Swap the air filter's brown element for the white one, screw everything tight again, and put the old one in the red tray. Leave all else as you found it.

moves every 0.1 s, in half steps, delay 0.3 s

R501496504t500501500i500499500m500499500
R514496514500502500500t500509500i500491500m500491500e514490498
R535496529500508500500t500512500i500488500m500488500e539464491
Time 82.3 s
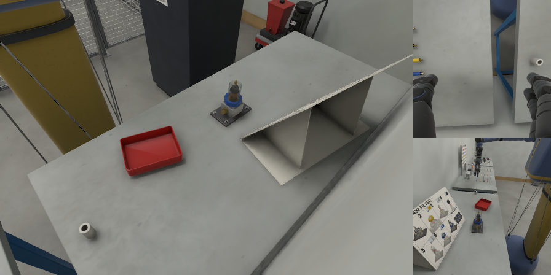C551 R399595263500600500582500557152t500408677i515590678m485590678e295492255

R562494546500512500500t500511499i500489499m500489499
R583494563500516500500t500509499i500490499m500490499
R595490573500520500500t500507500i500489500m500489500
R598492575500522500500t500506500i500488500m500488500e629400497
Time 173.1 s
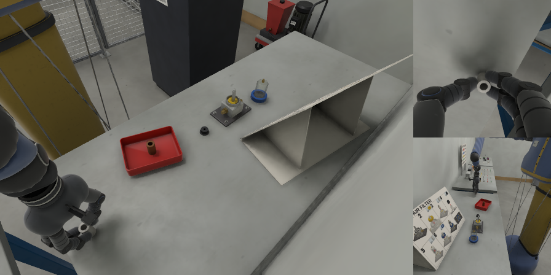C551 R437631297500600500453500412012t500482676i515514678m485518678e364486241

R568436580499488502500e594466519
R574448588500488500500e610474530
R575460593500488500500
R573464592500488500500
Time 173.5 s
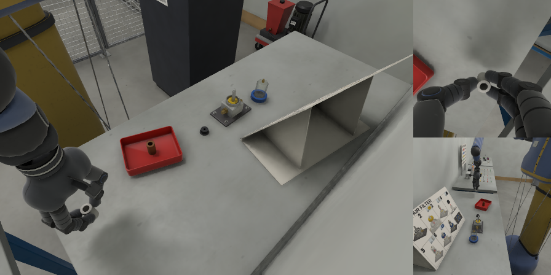C551 R445616307500600500459500409012t500482676i515514678m485518678e379478244

R576464591500488500500
R577474595500488500500e614488554
R577476595500488500500e610486559
R577478593500488500500e601490560
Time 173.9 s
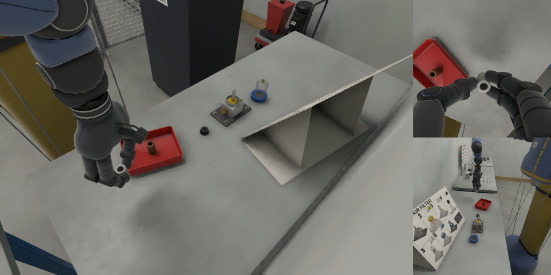C551 R462607326500600499468500405012t500482676i515514678m485518678e404474253

R577482595502488501500e594498563
R579482594500488500500e593500568
R577484593500488500500e588498571
R579486596501488498500e583498574
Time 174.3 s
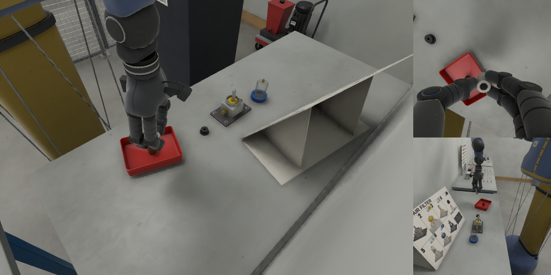C551 R479603346500600499476499403012t500482676i515514678m485518678e429472268

R577488595501488498500e578500577
R577490595501488498500e575504580
R579492596501488498500e572506583
R579496594501488498500e569508591
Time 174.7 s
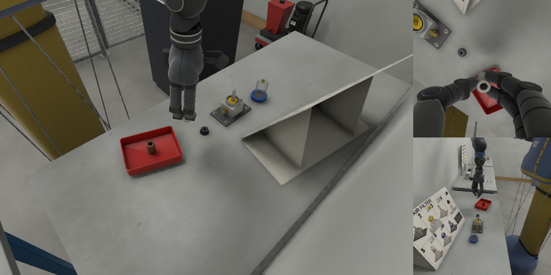C551 R497600366499600499485499401012t500482676i515514678m485518678e448471285

R577502593501488498500e565510594
R574504588501490498500e557516589
R565510579501490498500e549516583
R547518559501492498500e536518564
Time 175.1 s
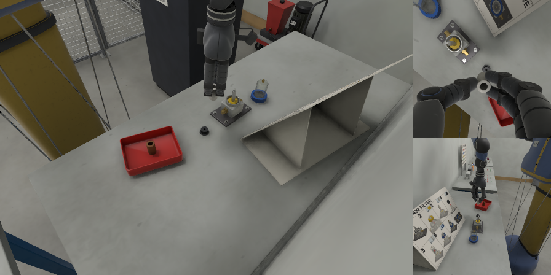C551 R514600386499600500494500400012t500482676i515514678m485518678e464471305

R527524537e520524537
R511518518501498498500e510522517
R504508507
hold
